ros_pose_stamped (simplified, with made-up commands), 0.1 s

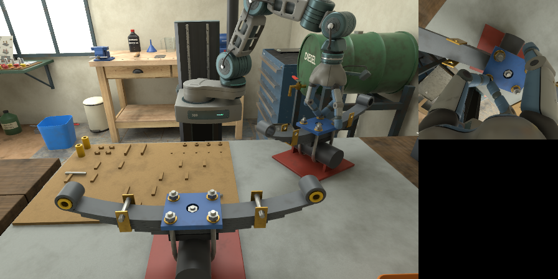R 435 411 167, 0 0 -100, 11 -99 0, 0, tips 0 -10 154, 98 0 155, 0 9 154, -98 0 155. Base. Camera 1216 36 487, -89 1 -46, 2 100 -2
pose: {position: {x: 0.4355, y: 0.4111, z: 0.1672}, orientation: {x: 0.998, y: 0.057, z: 0.000, w: 0.001}}
gripper: {position: 0.0000}
thumb: {thumb_x: 0.0000, thumb_y: -0.0096, thumb_z: 0.1537}
index: {index_x: 0.0985, index_y: 0.0000, index_z: 0.1550}
middle: {middle_x: 0.0000, middle_y: 0.0087, middle_z: 0.1539}
ring: {ring_x: -0.0983, ring_y: 0.0000, ring_z: 0.1551}
base: {forward: 0.0000, left: 0.0000, turn_left: 0.000}

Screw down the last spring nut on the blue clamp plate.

pose: {position: {x: 0.4353, y: 0.4111, z: 0.1661}, orientation: {x: 0.998, y: 0.055, z: -0.001, w: 0.001}}
gripper: {position: 0.0028}
thumb: {thumb_x: 0.0000, thumb_y: -0.0186, thumb_z: 0.1567}
index: {index_x: 0.1195, index_y: 0.0000, index_z: 0.1420}
middle: {middle_x: 0.0000, middle_y: 0.0178, middle_z: 0.1569}
ring: {ring_x: -0.1183, ring_y: 0.0000, ring_z: 0.1431}
